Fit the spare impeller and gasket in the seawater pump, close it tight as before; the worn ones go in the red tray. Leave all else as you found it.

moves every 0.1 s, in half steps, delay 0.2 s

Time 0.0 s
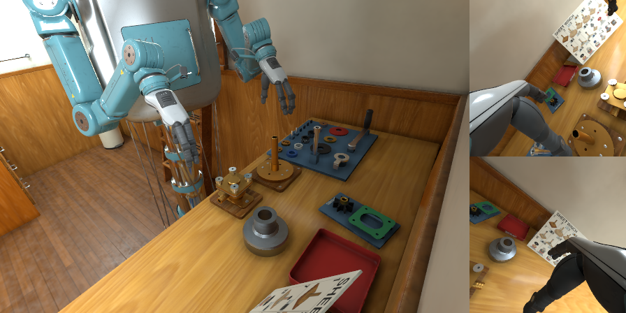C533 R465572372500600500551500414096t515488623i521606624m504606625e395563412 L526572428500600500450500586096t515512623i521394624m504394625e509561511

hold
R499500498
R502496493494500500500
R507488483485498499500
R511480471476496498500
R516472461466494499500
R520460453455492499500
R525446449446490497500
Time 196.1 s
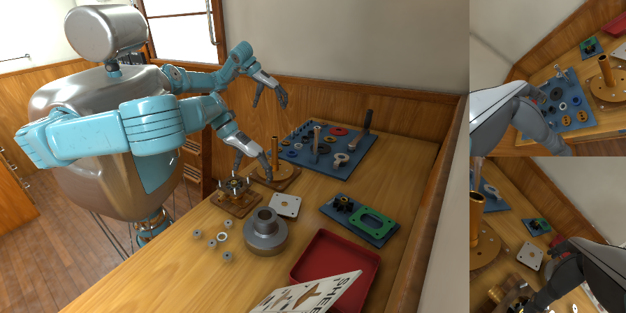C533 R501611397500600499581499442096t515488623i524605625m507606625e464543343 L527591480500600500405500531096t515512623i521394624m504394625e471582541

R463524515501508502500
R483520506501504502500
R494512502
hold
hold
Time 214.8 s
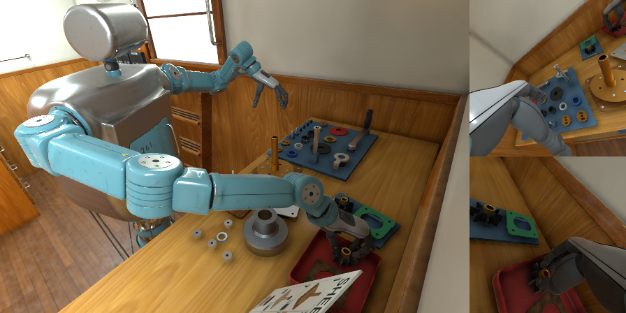C533 R556632342505600499598495482026t515527625i524566625m506569625e461566333 L527591480500600500405500531096t515512623i521394624m504394625e471581541

hold
hold
Rm501500500
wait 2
R500490500
R500478500
R500460500
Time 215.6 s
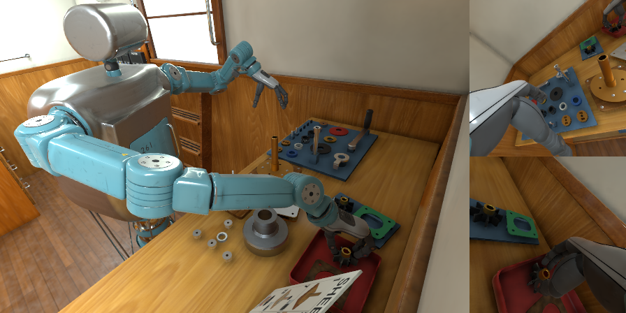C533 R556632342505600499598495482033t515523625i524571625m507571625e461566333 L527591480500600500405500531096t515512623i521394624m504394625e471581541

R493446498
R458438483501502502500
R419440469501504502500
R400440461501504502500
R396442462501504504500e416448415
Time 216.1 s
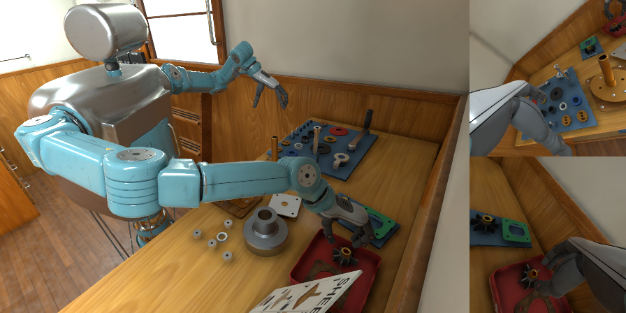C533 R550619339504600498598496481033t515523625i524571625m507571625e457559326 L527591480500600500405500531096t515512623i521394624m504394625e471581541

R396444462501504504500e411450427
R395448460501506504500e408466435
R393448459501506504500e401476441
R391454459501504504500e400484450
R391460459501504504500e394490456 Le498496501
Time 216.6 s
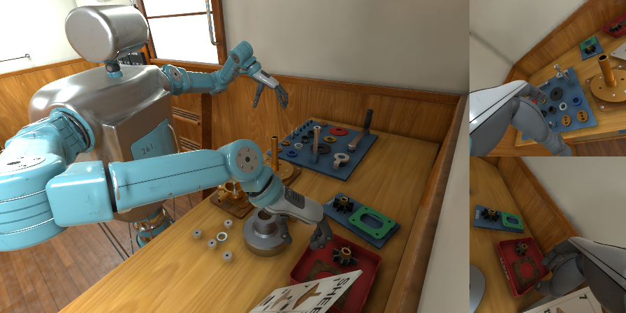C533 R520603328503600499597497476033t515523625i524571625m507571625e429545301 L527591480500600500405500531096t515512623i521394624m504394625e472582541

R388464458501506504500
R386472459501506504500
R388474458501506504500
R388480458
R393484459499504504500
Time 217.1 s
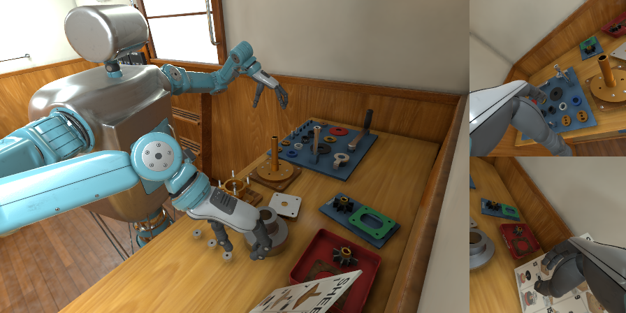C533 R493594318502600500596498472033t515523625i524571625m507571625e406545293 L527591480500600500405500531096t515512623i521394624m504394625e471582541

R417490467501504504500
R444496479501504504500
R471498489
hold
hold
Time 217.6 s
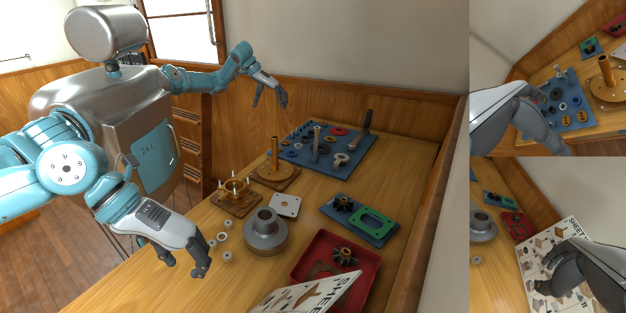C533 R471591310500600500595500468033t515523625i524571625m507571625e381554292 L527591480500600500405500531096t515512623i521394624m504394625e471582541

hold
L500496500
L500492500
L500492500
L500492500
hold
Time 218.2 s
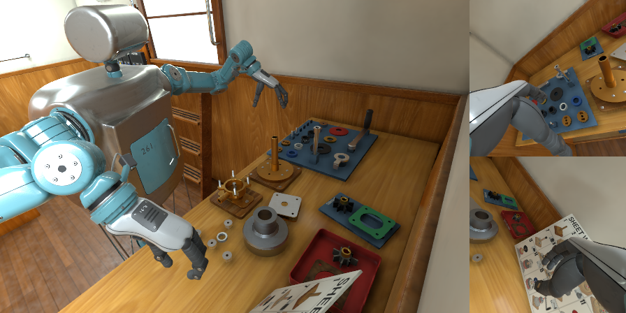C533 R471591310500600500595500468033t515523625i524571625m507571625e380555292 L527590480500600500405500531096t515512623i521394624m504394625e472581540

hold
hold
B500502497
B500508490
B500516479
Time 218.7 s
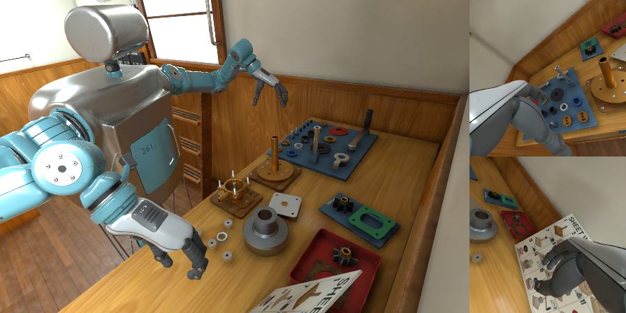C533 R470591310500600500595500468033t515523625i524571625m507571625e380555293 L527589480500600500405500532096t515512623i521394624m504394625e473581540

B501524467
B501531457
B502537449
B502543441
B503548434
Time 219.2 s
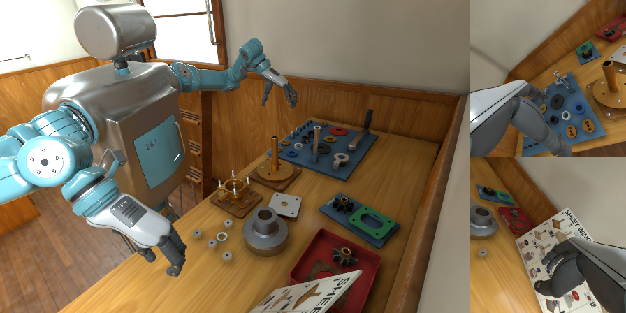C533 R459591314500600500590500455033t515523625i524571625m507571625e366555309 L538589475500600500410500544096t515512623i521394624m504394625e493581542

B503552429
B503554426
B504554425
B504554425
B504554426
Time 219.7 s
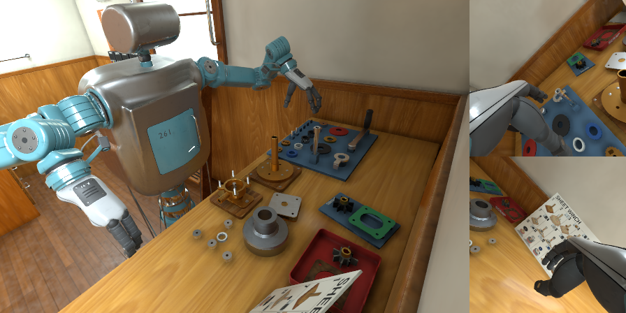C533 R439591326500600500576500435033t515523625i524571625m507571625e350555339 L556589462500600500424500565096t515512623i521394624m504394625e524581539

B503551429
B503547434
B502543441
B502537449
B501531457
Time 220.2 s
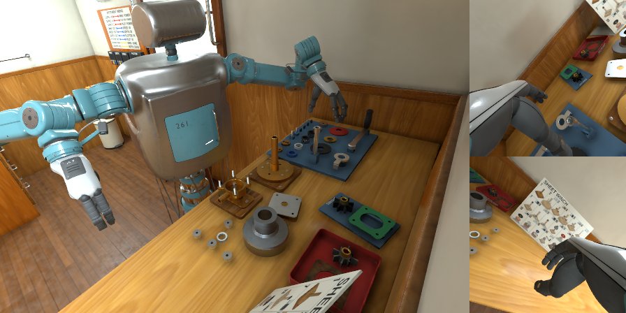C533 R421591345500600500553500415033t515523625i524571625m507571625e339555389 L572589441500600500446500584096t515512623i521394624m504394625e568581522

B501524467
B500516478
B500507490
hold
hold
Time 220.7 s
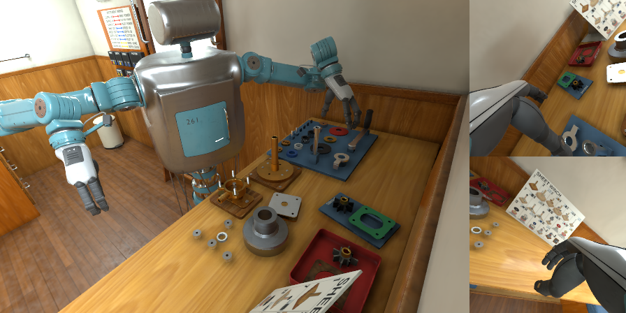C533 R416591353500600500544500410033t515523625i524571625m507571625e339555405 L577590432500600500456500590096t515512623i521394624m504394625e581581513

hold
hold
hold
hold
hold
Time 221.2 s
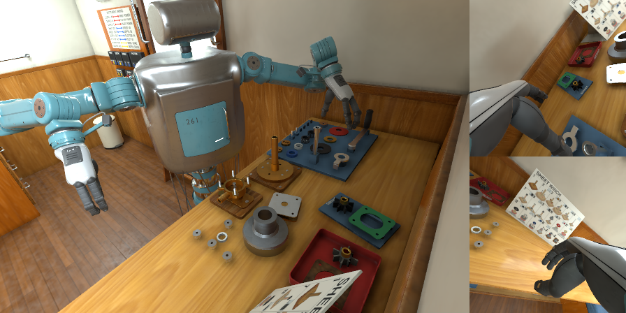C533 R415591353500600500544500410033t515523625i524571625m507571625e339555405 L576589432500600500456500590096t515512623i521394624m504394625e581581513

hold
Li501500500m501500500
Li502500500m502500500
Li502500500
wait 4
L499504485500512500500t500497501i501506501m500503500
L497512467500526500500t500492501i501512501m500509500
L494524441498544501500t500489501i500514501m500512500
L491534419497562499500t500488500i500512500m500512500
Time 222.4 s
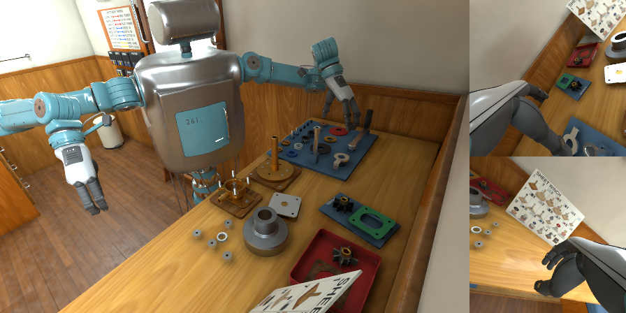C533 R415591353500600500544500410033t515523625i524571625m507571625e339555405 L576591428500600500464500593094t515509624i524401625m506398625e581582510

L489542407496572499500t500489500i500511500m500512500
L490548404496574499500t500488500i500511500m500512500
L491554406496574499500t500487500i500511500m500512500
L491560408496572499500t500488500i500512500m500512500
L493564412496568501500t500489500i500505500m500512500
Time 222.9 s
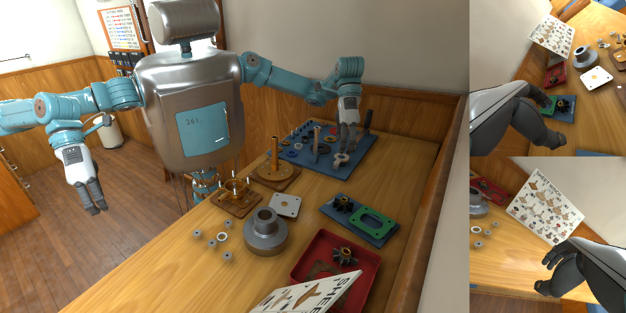C533 R415591353500600500544500410033t515523625i524571625m507571625e339555405 L574601407499600498520502598060t515492624i524419626m506415625e579589495

L494566415498566501500t500491500i500505500m500505500
L494560426497558499500t500498500m500504500
L495550442497544499500t500497500
L497532467497526499500t500493499i499505499m500505499
L500516487497512499500t500499500i500501500m501501500
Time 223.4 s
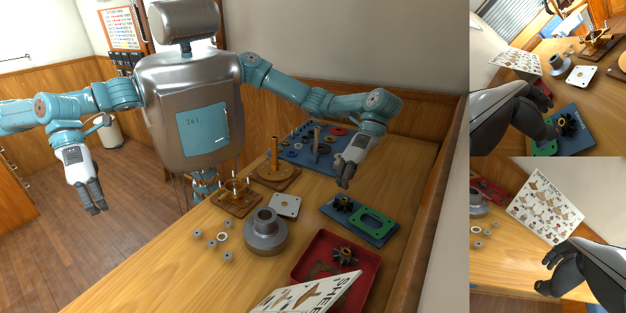C533 R415591353500600500544500410033t515523625i524571625m507571625e339555405 L571618384496600497573505568036t515479625i524429626m506428625e568587463

L503506497500504500500t500501500i500499500
Lt500502500
Li500499500m500499500
hold
hold
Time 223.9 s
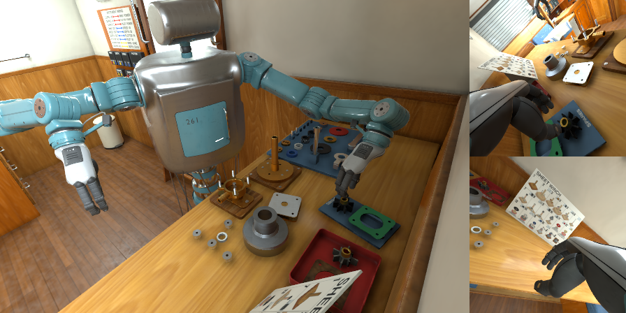C533 R415591353500600500544500410033t515523625i524571625m507571625e339555405 L571620382496600497577505563033t515477624i524429625m507429625e567586459

L500506500
L498514501
L498524501
L497532503
L497538503
L499536503
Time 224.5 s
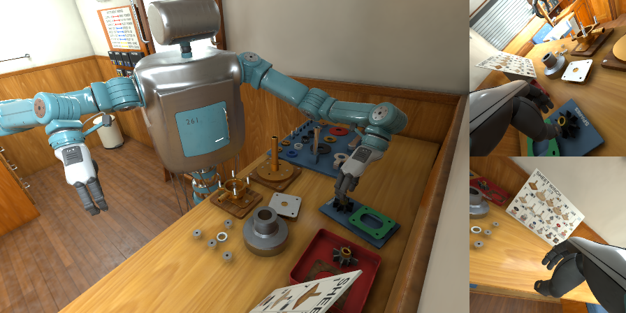C533 R415591353500600500544500410033t515523625i524571625m507571625e339555405 L570625382496600497577505563033t515477624i524429625m507429625e566588460

L498528501
L498518501t500498500i500503500m500503500
L498508501t500496500i500505500m500505500
Li500505500m500505500
L500506500t500496500i500505500m500505500
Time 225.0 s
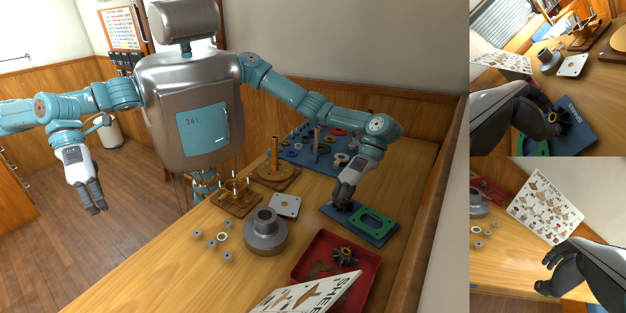C533 R415591353500600500544500410033t515523625i524571625m507571625e339555405 L570630382496600497577505563030t515477624i524432625m507431625e565590461

L500506500500500500500t500496500i500505500m500505500
Lt500496500i500505500m500505500
Lt500496500i500506500m500505500
Lt500496500i500506500m500505500
Lt500501500i500506500m500505500
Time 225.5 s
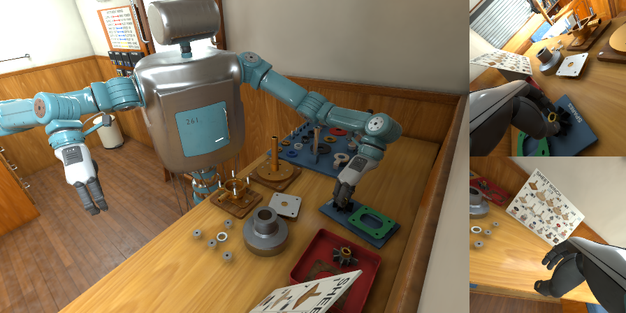C533 R415591353500600500544500410033t515523625i524571625m507571625e339555405 L570630382497600497577504563017t515472624i524439626m507439625e565590461

Li500502500m500505500
Lt500498500i500502499m500501500
Lt501491498i499504498m500502498
Lt501485496i499506497m499504497
Lt502482495i498508497m499506497
hold
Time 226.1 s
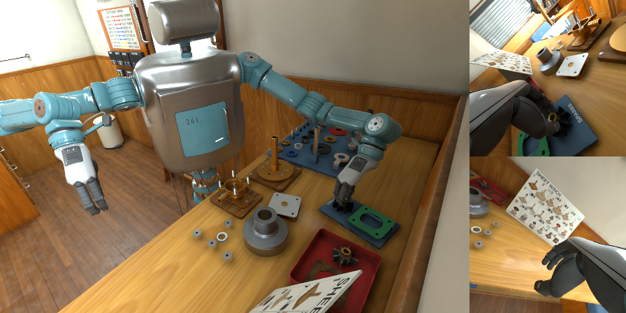C533 R415591353500600500544500410033t515523625i524571625m507571625e339555405 L570630382497600497577504563012t515470624i524443625m506443625e565590461

Li498509497m500506497
Lt502485496
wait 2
L500496500
L500486500
L500466500
L497454503500498500500
L476460517500484500500
L454472531500468500500
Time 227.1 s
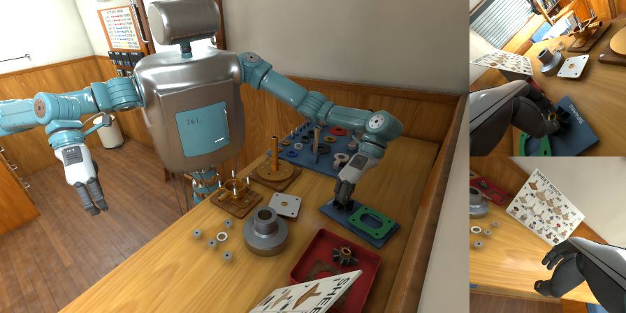C533 R415591353500600500544500410033t515523625i524571625m507571625e339555405 L570627382496600497577505564011t515470624i524443625m507444625e566590461

L442478539500460500500
L440476540498460501500
L428472542501454502500
L414464545501446502500
L402460542501440502500
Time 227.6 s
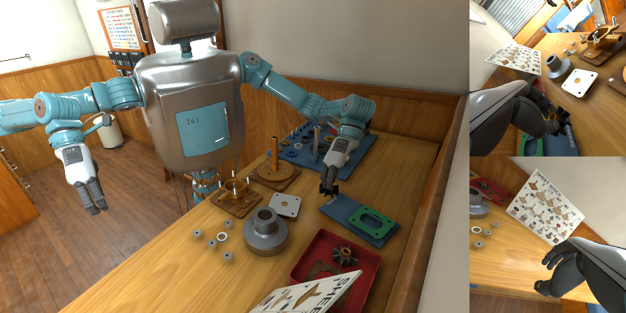C533 R415591353500600500544500410033t515523625i524571625m507571625e339555405 L559619390498600496557504582011t515470624i524443625m507444625e570597476

L395462538501436502500
L392466531501434502500
L390470523499432503500
L401476515498440501500e452504411
L420482508500452500500e462482416
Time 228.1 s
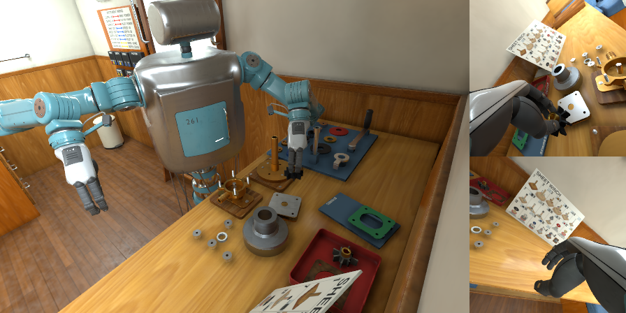C533 R415591353500600500544500410033t515523625i524571625m507571625e339555405 L531609401501600496499504600011t515470624i524443625m507444625e564604474

L434486504501460502500e490442421
L432490500501464502500e516384416
L430494499501462502500e510342406
L429498497503456501500e477336402
L428500493503456501500e439358409
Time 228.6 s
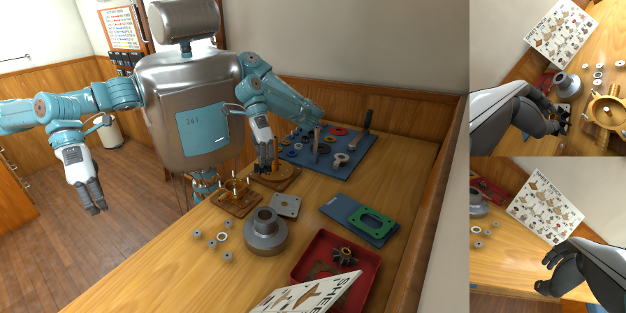C533 R415591353500600500544500410033t515523625i524571625m507571625e339555405 L510605403503600495459506591011t515470624i524443625m507444625e561582451

L427506489501458502500e416394423
L431516490499460503500e407432439
L451524494500472500500e432462462
L475528496500484500500e462480481
L493520498501492502500e483486493
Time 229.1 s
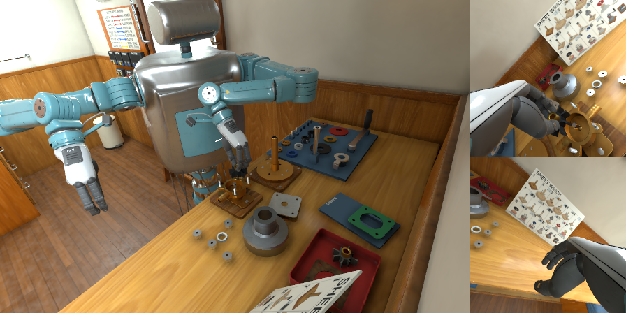C533 R415591353500600500544500410033t515523625i524571625m507571625e339555405 L491608401504600497428505570011t515470624i524443625m507444625e541557432

L499510498t501487496i498508497m499504498e493486498
Lt501488497i498507498m500503499
Lt501489497
hold
hold
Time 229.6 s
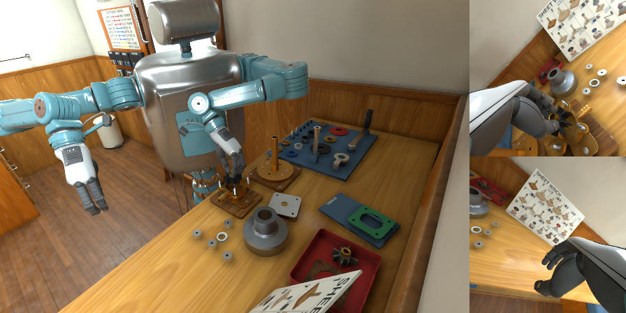C533 R415591353500600500544500410033t515523625i524571625m507571625e339555405 L490612401504600497425505566012t515470624i524443626m506443625e539555431

hold
L504504501e503494501
L506508500e505490502
L506512500e505488502
L504516501e498490501
L504516499e496490499
